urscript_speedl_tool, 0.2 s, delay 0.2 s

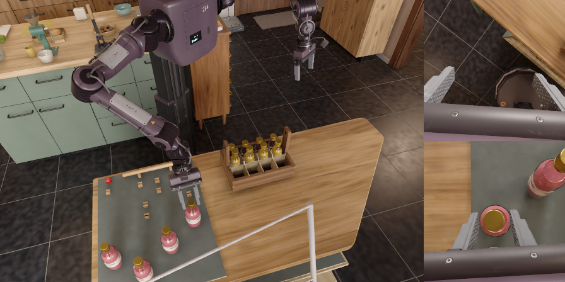R -120 931 607, 15 87 -48, -95 0 -31, 42. L 387 787 1203, 13 99 -11, -67 0 -75, 110. Base. Camera 1070, -3 71 70, 100 5 0

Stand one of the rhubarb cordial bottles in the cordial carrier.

speedl(in_tool([0.004, 0.002, 0.001, 0.00, 0.00, 0.00]), a=5) # right
rq_move(250) # right
speedl(in_tool([0.000, 0.000, 0.000, 0.00, 0.00, 0.00]), a=5) # left
rq_move(0) # left
set_base([0.000, 0.000, 0.00])
